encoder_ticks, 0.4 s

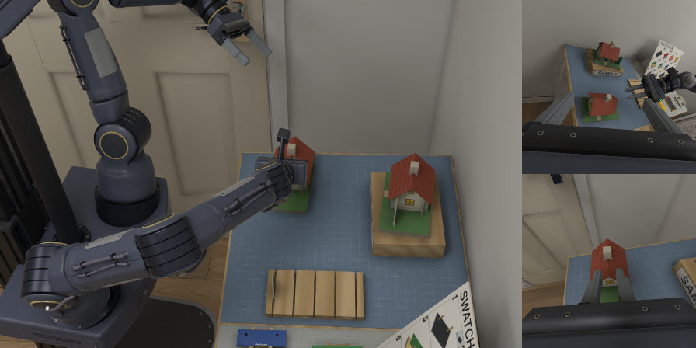R joints -10 57 37 87 2 27 114, 447 229 953, -4 81 -58, 100 5 1, 22. L joints 2 -16 -52 106 40 70 106, 333 432 1094, 76 -44 -48, -23 -87 43, 110. Torso joints 456. Base. Camera 697 -864 2136, -19 65 -74, 97 22 -6
1936,2694,2470,3037,2070,2353,3341,22,2067,1869,1455,3249,2508,2845,3252,110,456,0,0,2048

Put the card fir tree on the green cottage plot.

2125,2631,2533,3125,2071,2434,3238,22,2067,1869,1455,3248,2507,2845,3253,110,456,0,0,2048
